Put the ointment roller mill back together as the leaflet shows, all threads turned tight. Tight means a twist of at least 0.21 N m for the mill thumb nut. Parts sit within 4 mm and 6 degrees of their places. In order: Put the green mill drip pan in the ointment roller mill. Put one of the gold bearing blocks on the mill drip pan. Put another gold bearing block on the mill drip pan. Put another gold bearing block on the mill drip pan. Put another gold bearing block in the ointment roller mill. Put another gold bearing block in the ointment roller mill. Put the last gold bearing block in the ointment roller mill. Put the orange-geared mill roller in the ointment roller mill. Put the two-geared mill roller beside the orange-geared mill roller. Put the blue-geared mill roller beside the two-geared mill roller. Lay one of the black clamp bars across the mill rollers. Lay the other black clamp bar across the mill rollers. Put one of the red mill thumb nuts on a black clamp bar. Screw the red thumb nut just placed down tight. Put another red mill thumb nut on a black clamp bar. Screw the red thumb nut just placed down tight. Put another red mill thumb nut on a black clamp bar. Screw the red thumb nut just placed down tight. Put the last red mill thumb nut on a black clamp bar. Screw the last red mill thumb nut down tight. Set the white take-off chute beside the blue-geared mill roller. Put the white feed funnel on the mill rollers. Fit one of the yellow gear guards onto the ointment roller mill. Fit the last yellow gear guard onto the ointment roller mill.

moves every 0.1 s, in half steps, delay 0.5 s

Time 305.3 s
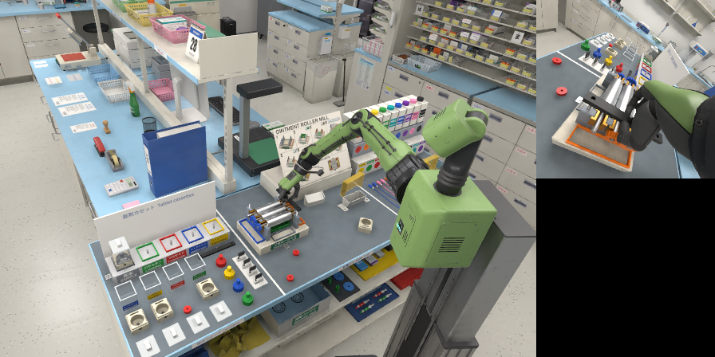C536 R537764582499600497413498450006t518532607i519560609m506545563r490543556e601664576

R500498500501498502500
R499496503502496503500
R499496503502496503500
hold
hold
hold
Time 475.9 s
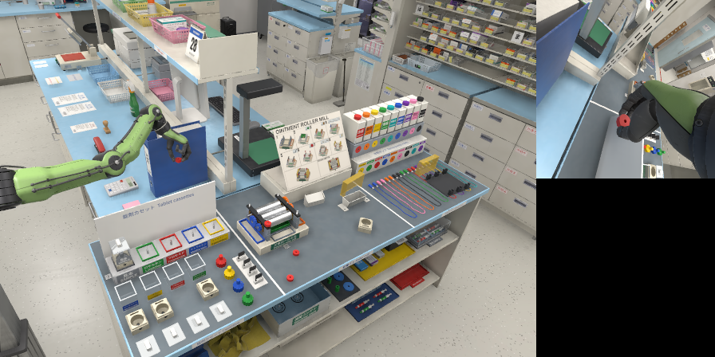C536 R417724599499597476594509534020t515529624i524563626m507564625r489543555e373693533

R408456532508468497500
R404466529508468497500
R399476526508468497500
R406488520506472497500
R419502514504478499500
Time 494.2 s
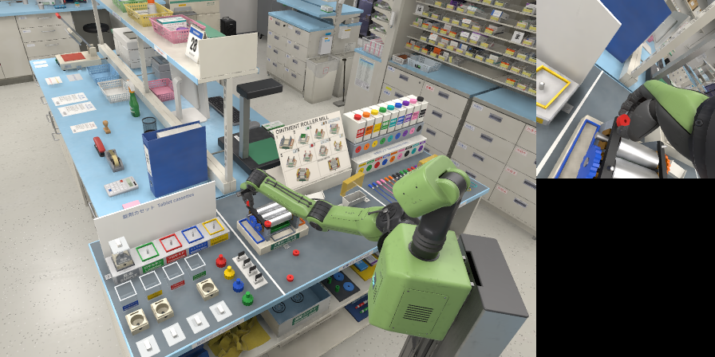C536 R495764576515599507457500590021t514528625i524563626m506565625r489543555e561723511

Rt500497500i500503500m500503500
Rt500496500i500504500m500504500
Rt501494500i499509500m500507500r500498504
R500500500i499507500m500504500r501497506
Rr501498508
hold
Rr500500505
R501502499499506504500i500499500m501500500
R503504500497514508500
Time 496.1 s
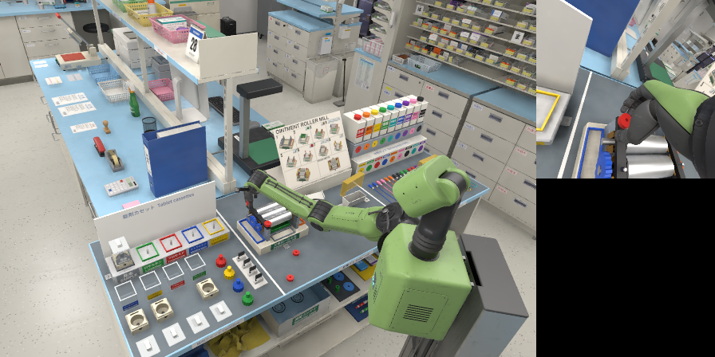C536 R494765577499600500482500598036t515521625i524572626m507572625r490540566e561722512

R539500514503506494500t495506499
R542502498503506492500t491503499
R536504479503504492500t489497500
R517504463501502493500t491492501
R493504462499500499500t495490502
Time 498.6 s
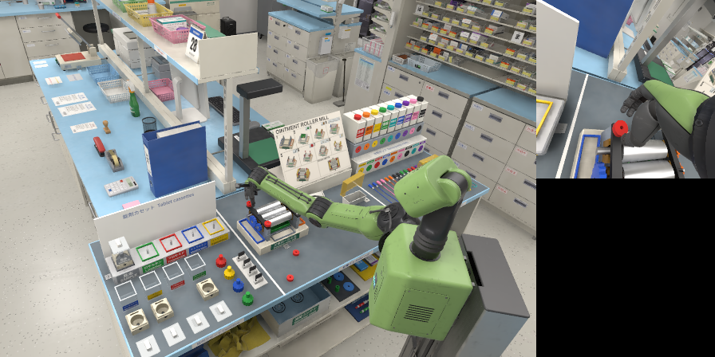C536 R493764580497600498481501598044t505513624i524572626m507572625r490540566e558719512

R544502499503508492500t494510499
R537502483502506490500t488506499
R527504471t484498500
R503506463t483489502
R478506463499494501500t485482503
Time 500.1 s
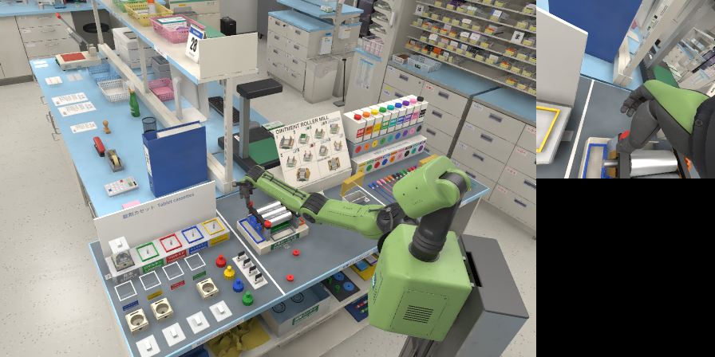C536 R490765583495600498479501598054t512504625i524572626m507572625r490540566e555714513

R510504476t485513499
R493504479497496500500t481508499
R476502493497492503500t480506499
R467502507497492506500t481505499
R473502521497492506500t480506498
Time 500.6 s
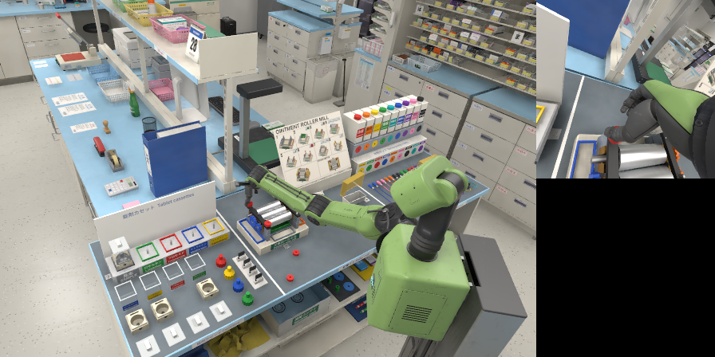C536 R496764583499600501485499599038t535520624i524572626m507572625r490540566e560718514

R486502534499494504500t483508497
R508502537501498501500t485507497
R531500534503502497500
R544502516501506493500t489500499
R540502495503506492500t500494502
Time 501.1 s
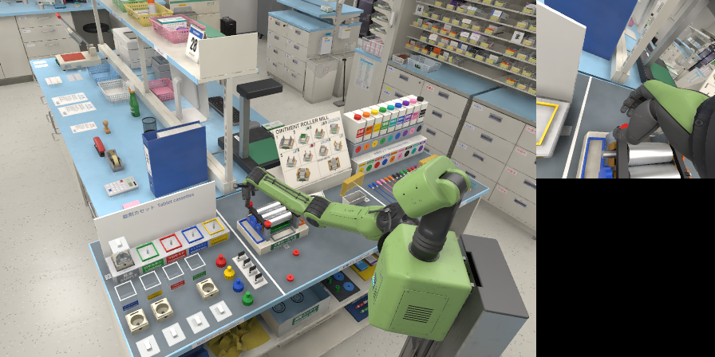C536 R492765580497600498481501598035t518523624i524572626m507572625r490540566e559719512

R524500476504506493500t510492503
R509500466t512493503
R492500466499500499500
R479500473497496503500t506497501
R477498483t507498501
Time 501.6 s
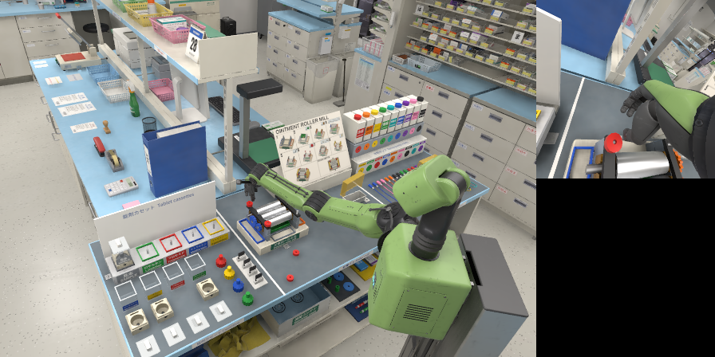C536 R496765586498600499483501599028t502529621i524572626m507572625r490540566e557714514

Rt508499500
Rt508502500
Rt507503499
Rt505505499
R496500501
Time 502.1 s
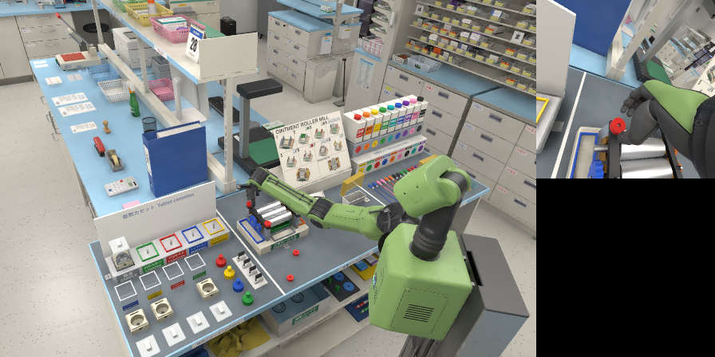C536 R497765580500600500483500599037t510520624i524572626m507572625r490540566e562721513

R484500504499498504500t501506500
R472500511497496506500t499506500
R474500522497494506500
R487500532t498505499
R510500533501500501500t497501500
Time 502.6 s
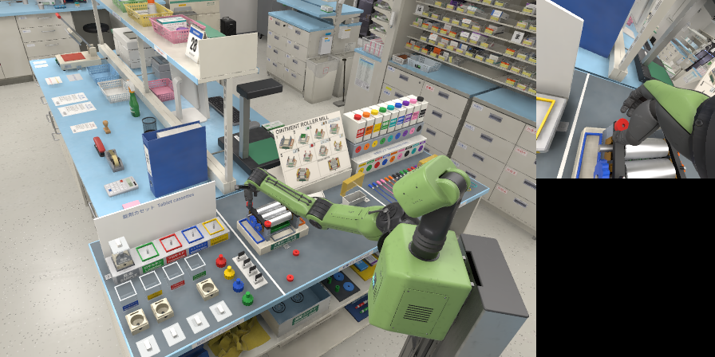C536 R495765579499600500483500599039t519518624i524572626m507572625r490540566e561721512

R527500527503502497500t496500500
R537502512503506494500t494498500
R541502496503508492500t492496500
R533504476503506492500t491493500
R517504463t492489501
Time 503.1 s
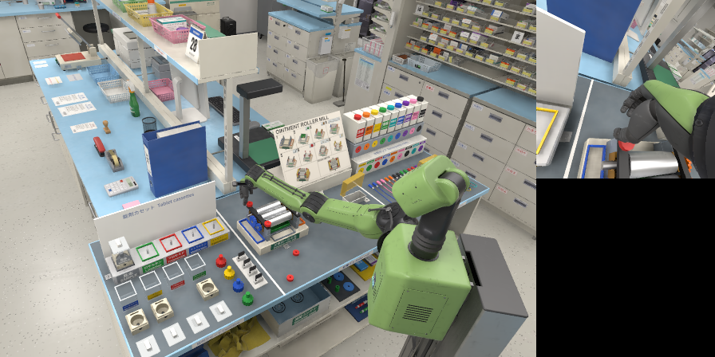C536 R491765585495600498480501598033t520524624i524572626m507572625r490540566e555713513

R493504462t496488501
R473502467497496503500t500490501
R463502486497494506500t502494501
R460500503496494507500t505497501
R472500520497494506500t507502501
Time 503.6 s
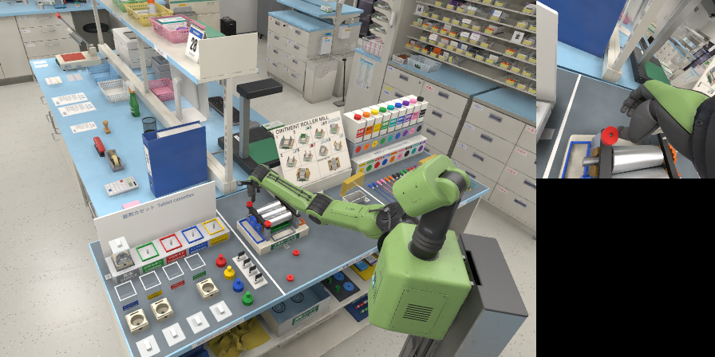C536 R499765584500600501485499599031t511526623i524572626m507572625r490540566e562720514

R486500531500496506500t508506501
R508500534501500501500t506510500
R527500530501504499500t503512499
R539500517503506494500t498512499
R545502500503508492500t493510499
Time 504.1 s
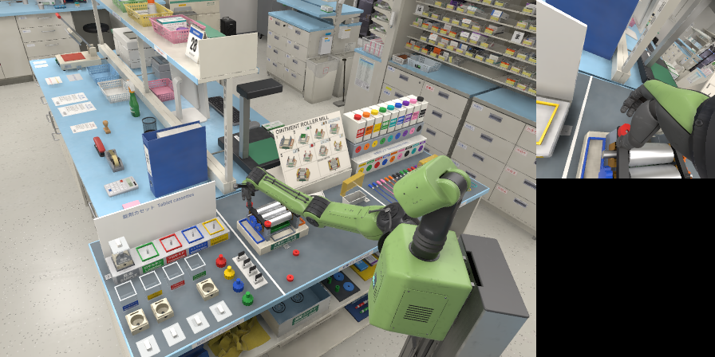C536 R491765580497600498481501598046t510511624i524572626m507572625r490540566e558719512

R540504483502506490500t491504500
R529506472t487496501
R507508468t484488503
R490508467497496500500t480480504
R486508472t479473505
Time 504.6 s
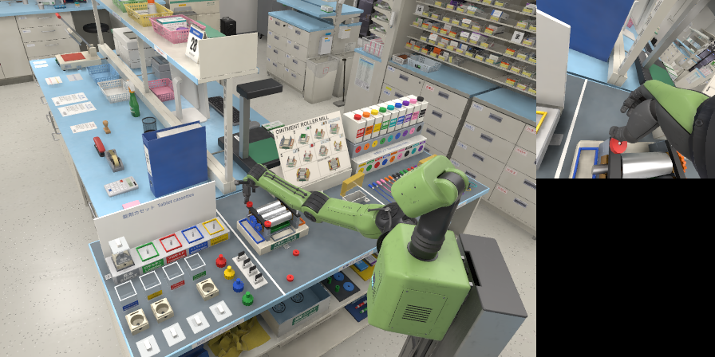C536 R494765586497600500482500598032t528525624i524572626m507572625r490540566e557715514

R494508477499496499500t477466505
Rt479460505
R506506480t480455504
Rt481450503
Rt482447503
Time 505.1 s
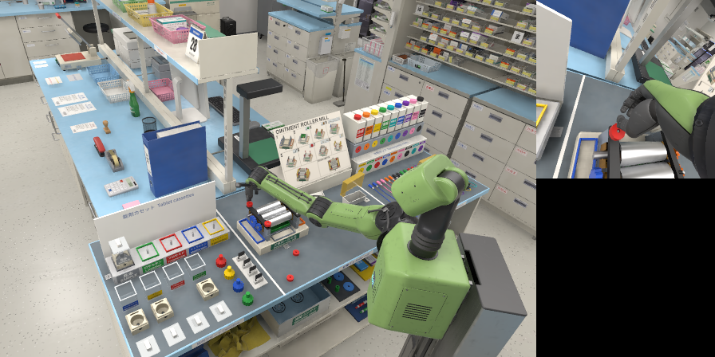C536 R495764582498600500484500599012t522546618i524572626m507572625r490540566e562720513

R513508479t484446502
R516508468500496492500t485447502
R517508455500490486500t485447501
R513508453502480482500t485446501
R510508456503472477500t483444501
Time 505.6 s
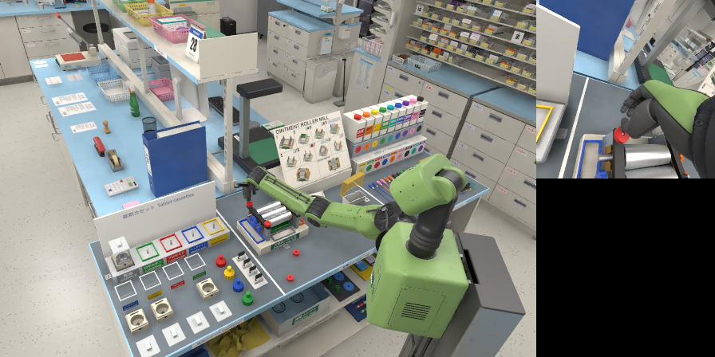C536 R493764582497600501483499599014t515543619i524572626m507572625r490540566e561720513

R510520465504470476500t487447501
R500524483507468479500t500481499
R494508506507468482500t511519502
R497508506507468482500t512527503
R501500499510468485500t509522501
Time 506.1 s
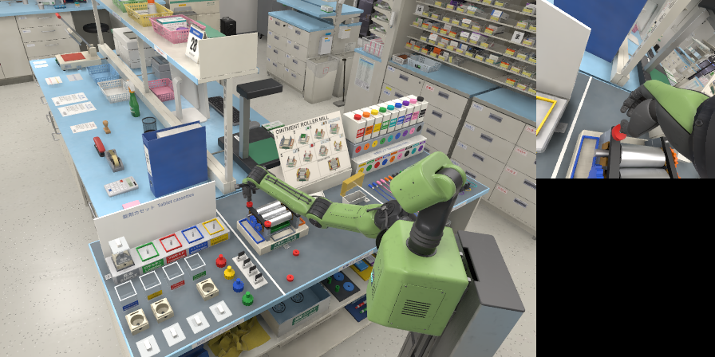C536 R495762578506600503470499595039t506518625i524572626m507572625r490540566e562722512

R500494492511470486500
R499496493511470486500t503506499
R497502497511472486500t501502500
R497504500506482492500
R499502499503494497500
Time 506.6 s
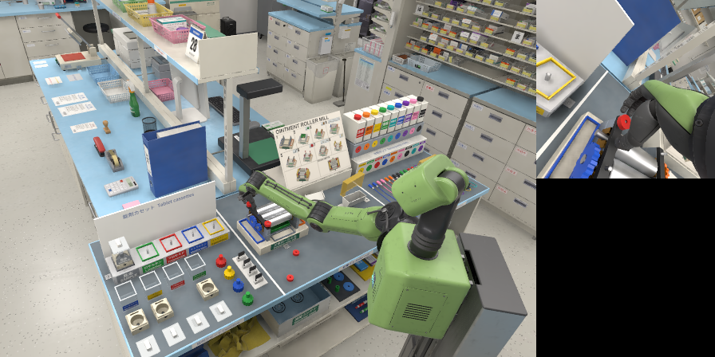C536 R495766576521597514443500582041t513516625i524572626m507572625r490540566e563724511

hold
R500498497t500504500i500495500m500496500
Rt500513500i500487500m500488500
Rt500513500i500487500m500488500
Rt500506500i500495500m500495500
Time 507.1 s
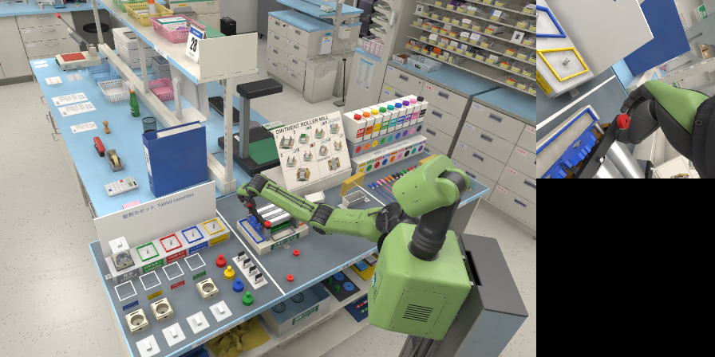C536 R495765576526593526429500570036t515522625i524572626m507572625r490540566e564726510

Rt500506498i499494498m499496498
Rt502518494i498489496m499491496r500500498
Rt503528489i497484494m499486493r500500497
Rt504532486i497482493m499484492
Ri497481493m499483492r500500497
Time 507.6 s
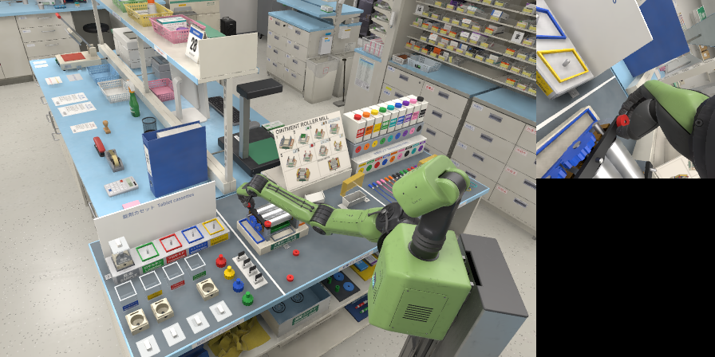C536 R495765576525593526429500570021t515528626i524564627m507565627r490540566e564726510

Rm499484493r500500497
Rt504531487m500484493
R500498500497506503500r500500497
R500498500494514506500
R501498501491520508500r500501497
R501498501490526513500
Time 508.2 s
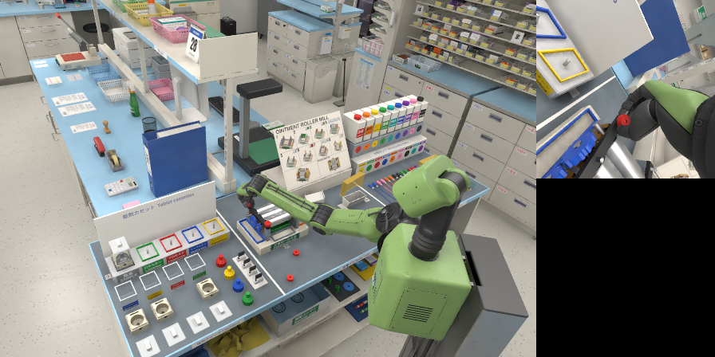C536 R495765576526593526429500570018t515531624i525563626m505565625r490540562e564726510

R503498503490530515500
R503498503490530515500i496483494r500501499
R506498503491530514500
R506498503491530514500t510532487r500501499
R506498503493530515500
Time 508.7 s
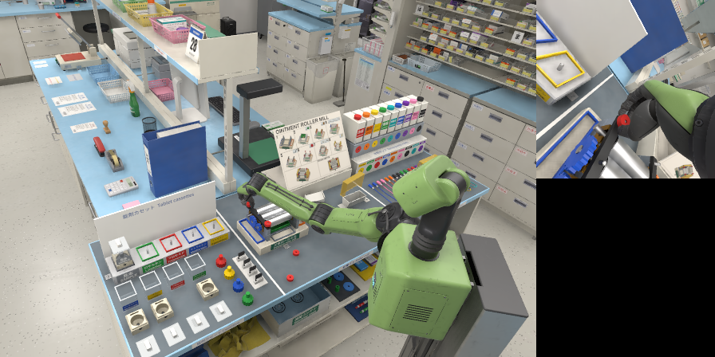C536 R495765576522596517439500579018t513530624i525562626m506565625r490541558e563725511

R506498503493530515500
R506498500494530517500t512532487r500501499
R506498500494532517500
R506498500496530518500
R506498500496530518500t514532487i495482493
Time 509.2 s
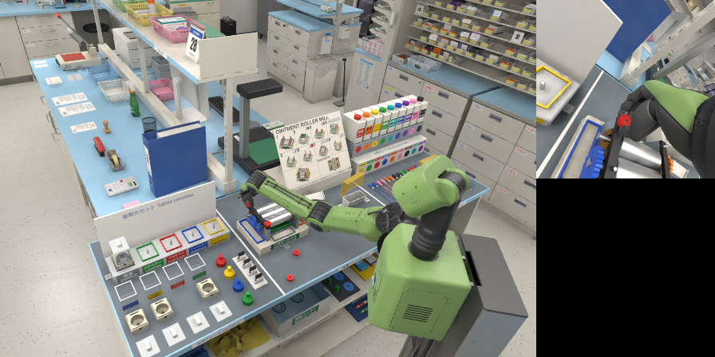C536 R495765576513599506460500592017t510531624i525561626m506564625r490542556e562723511

R506498500497530520500
R504500499498530518500t516532487
R506500497500528520500
R506500497501528521500
R506500497500524520500t517532486i496481492
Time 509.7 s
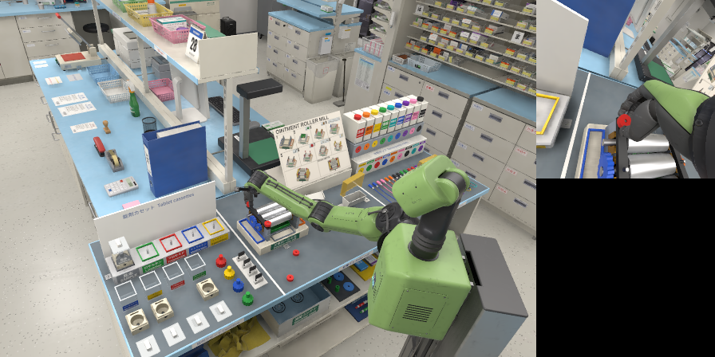C536 R495765576497600500486500599017t509531624i526562626m506564625r490543555e563724512

R504500499500520517500
R503500497501512510500t518532486
hold
Rt519532486i496480492
hold
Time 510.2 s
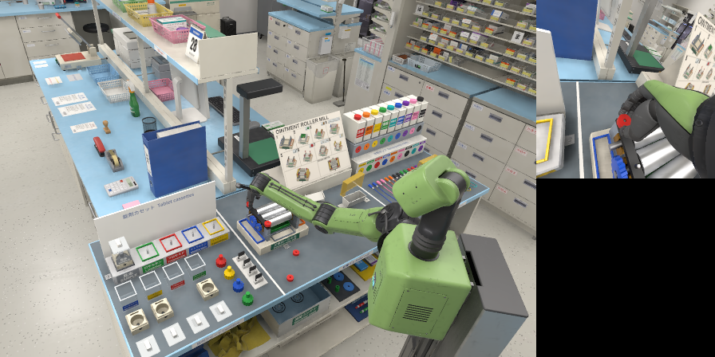C536 R496765576478598503513500599017t509531624i524562626m507564625r490543555e567727512

Rt515527490i497484494m499487495
Rt507510497i499494498m500495498
Rt500499500i500501500m500501500
Rt500498500i500502500m500502500
Rt500497500i499503500m500502500
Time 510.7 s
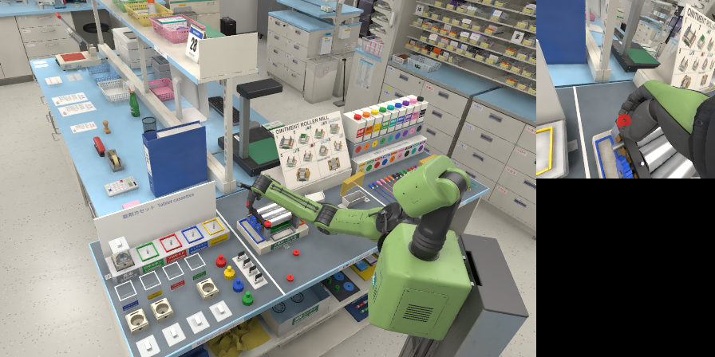C536 R496765576474596504517500599017t510531624i524562626m507564625r490543555e569728512

Rt501496500i499503500m500503500
Rt503490500i499510499m500509500r500498504
Rt504493501i500508499r500499505
Rt504495500i500505499m500504500r500499505
Rt503499500i500500499m500498500r500499506
Ri500499500r500499505
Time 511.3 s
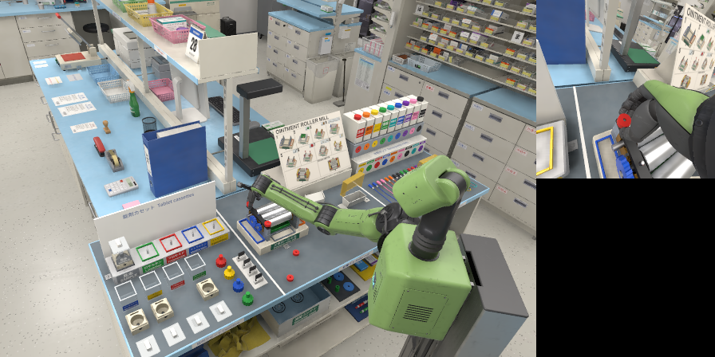C536 R496765576474596504518500598025t509528624i524567626m507568625r490543555e569728512

Ri500499500r500499505
hold
hold
R499498501500494494500t501501500
R499498501499488487500
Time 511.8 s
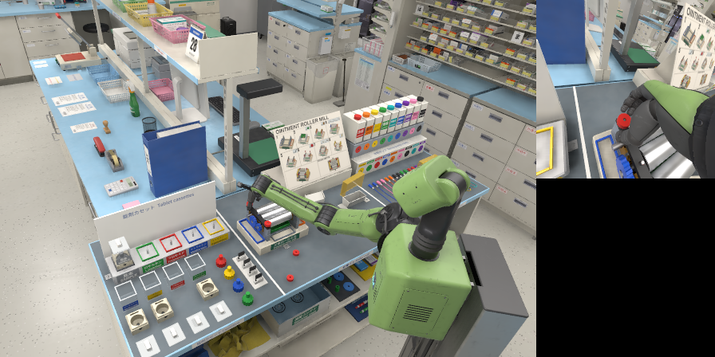C536 R496765576474596504518500598037t514521624i524573625m507573625r490541564e569728512

R496498501497482483500
R494500500497476480500
R497500500499472479500
R497500500502472479500
R497498500502470482500
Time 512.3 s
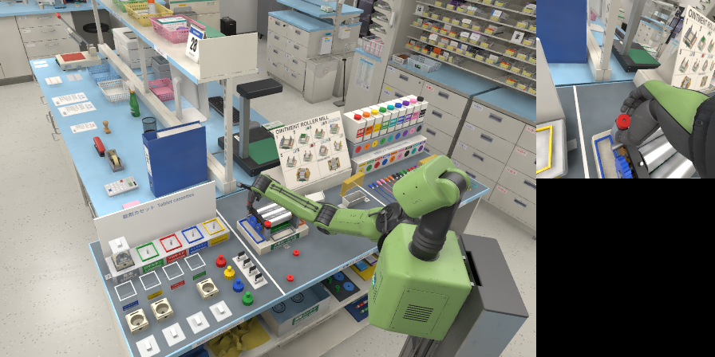C536 R496765576478597503514500599036t515521624i524573625m507572625r490541566e567727512

R496498499503470483500
R496500499503470483500
R497500497504470482500
R497500497506470483500
R496500499506470483500
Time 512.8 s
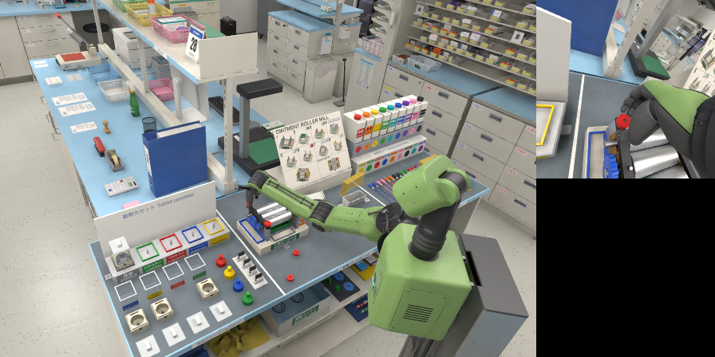C536 R496765576496600499489500599036t515521624i524573625m507572625r490541566e563724512

R499500499507470484500
R497498497507470484500
R497500497509472486500
R497500497509472486500
R499502496510472485500
